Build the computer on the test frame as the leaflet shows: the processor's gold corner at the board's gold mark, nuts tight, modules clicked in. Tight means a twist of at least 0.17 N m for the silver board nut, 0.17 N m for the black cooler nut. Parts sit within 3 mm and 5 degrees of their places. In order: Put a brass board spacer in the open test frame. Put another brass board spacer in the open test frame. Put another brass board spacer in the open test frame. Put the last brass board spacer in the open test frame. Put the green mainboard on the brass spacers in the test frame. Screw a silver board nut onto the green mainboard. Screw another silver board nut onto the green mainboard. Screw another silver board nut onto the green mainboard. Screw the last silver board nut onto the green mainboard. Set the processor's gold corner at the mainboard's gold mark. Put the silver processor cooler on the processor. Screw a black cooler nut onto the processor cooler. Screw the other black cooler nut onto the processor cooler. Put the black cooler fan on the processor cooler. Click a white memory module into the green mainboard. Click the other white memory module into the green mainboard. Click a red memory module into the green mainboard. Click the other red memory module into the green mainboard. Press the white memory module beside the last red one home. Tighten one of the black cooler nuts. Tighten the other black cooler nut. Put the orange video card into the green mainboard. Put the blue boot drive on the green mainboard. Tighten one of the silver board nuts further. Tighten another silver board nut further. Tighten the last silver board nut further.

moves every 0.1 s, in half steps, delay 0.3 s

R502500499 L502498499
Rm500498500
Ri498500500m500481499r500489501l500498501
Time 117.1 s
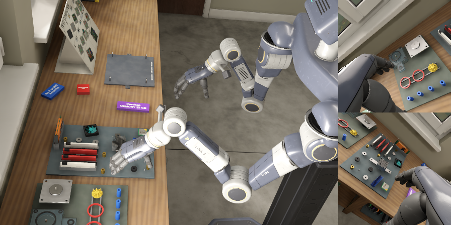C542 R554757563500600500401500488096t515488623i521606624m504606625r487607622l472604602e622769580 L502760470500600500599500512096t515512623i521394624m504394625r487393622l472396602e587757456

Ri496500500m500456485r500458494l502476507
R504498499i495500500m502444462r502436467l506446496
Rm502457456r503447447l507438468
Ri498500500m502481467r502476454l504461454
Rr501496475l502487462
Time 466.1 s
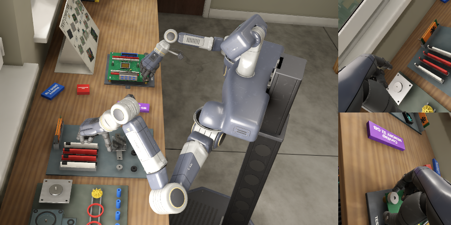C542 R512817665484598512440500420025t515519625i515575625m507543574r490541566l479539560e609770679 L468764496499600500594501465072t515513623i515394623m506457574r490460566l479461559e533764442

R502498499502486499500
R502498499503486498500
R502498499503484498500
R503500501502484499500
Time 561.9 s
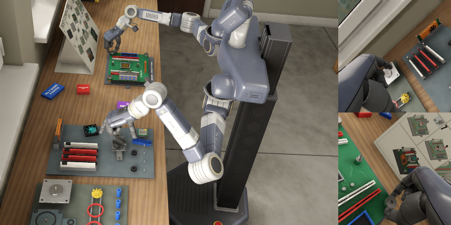C542 R462817716500600500412500452009t516528624i516560625m507543573r490540565l479539558e560767723 L487764509499600499600501493072t515513623i515394623m506457574r490460566l479461559e564764476

Rm500500497r500500497l500500498
Rm500500497r500500497l500501498
hold
Rm500500497r500501497l500501498
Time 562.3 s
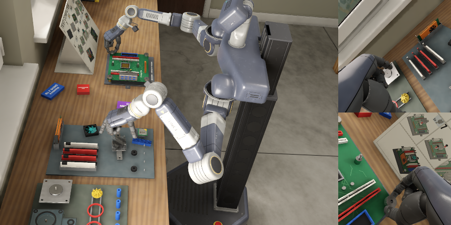C542 R462817716500600500412500452008t517529624i516560625m507543569r490540561l479539555e560767723 L487764509499600499600501493072t515513623i515394623m506457574r490460566l479461559e564764476

R502498499500500500500
R502498499500506500500m500500497l500501498
R502498499500512500500
R502498499500514500500m500501498r500501499e508490504
R502498499500516500500
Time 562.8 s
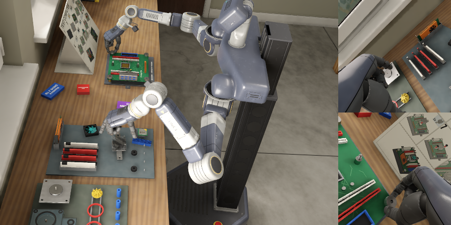C542 R462817716500600500411500454008t517529624i516560625m507544565r490541557l478541552e561767723 L487764509499600499600501493072t515513623i515394623m506457574r490460566l479461559e564764476

R502498499500516500500
R502498499501514502500m500501499r499501499
R502498499501508502500t505537483i507467482l500501499
Rt504529489i505474488m500501498
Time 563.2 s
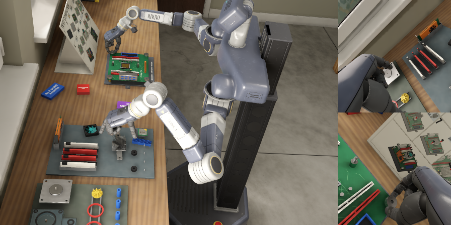C542 R462817716500600500406500465008t514529624i516560625m507545563r490542557l478541551e563765724 L488764509499600499600501493072t515513623i515394623m506457574r490460566l479461559e564764476

R500498500t504521493i504481493r500501499l500501499
Rt504519494i503483494
Rt504520493i502482493
Rt504523492i502479491m500500501l500499500
Rt504526491i503477490
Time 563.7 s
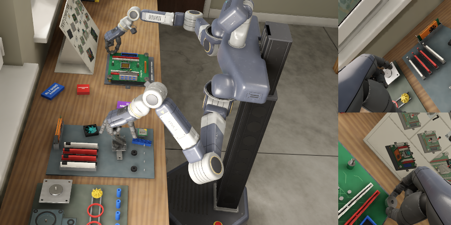C542 R462817716500600500405500469009t513529624i517561625m507546561r490543555l478543550e564765724 L488764509499600499600501493072t515513623i515394623m506457574r490460566l479461559e564764476

Rt505530489i505473488
Rt505534486i504470485
Rt506536485i505468484
R502498499500504500500t506530488i505474488
R500498500500510500500t505525491i504479491
R501498502500514500500t505520494i503484494
